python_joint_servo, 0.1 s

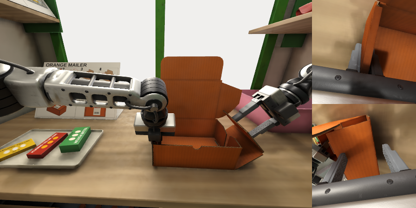R joints 101 55 -86 76 -47 88 -156, 491 -232 90, -3 68 -73, 3 -73 -68, 72. L joints 113 23 -101 103 -94 79 -96, 478 45 24, 42 1 -91, 4 -100 1, 12. Torso joints 198. Base. Head 6 21. Camera 131 9 291, 93 10 -36, 10 -99 0
right.servo_j([1.765, 0.967, -1.497, 1.327, -0.815, 1.542, -2.731])
right.gripper.move(0.072)
left.servo_j([1.977, 0.395, -1.771, 1.806, -1.647, 1.383, -1.681])
left.gripper.move(0.012)
torso.move(0.198)
base.move(0.000, 0.000, 0.000)
head.move(0.104, 0.366)

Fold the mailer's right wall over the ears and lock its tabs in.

right.servo_j([1.786, 0.916, -1.511, 1.364, -0.871, 1.519, -2.656])
right.gripper.move(0.095)
left.servo_j([1.962, 0.395, -1.794, 1.822, -1.688, 1.360, -1.662])
left.gripper.move(0.011)
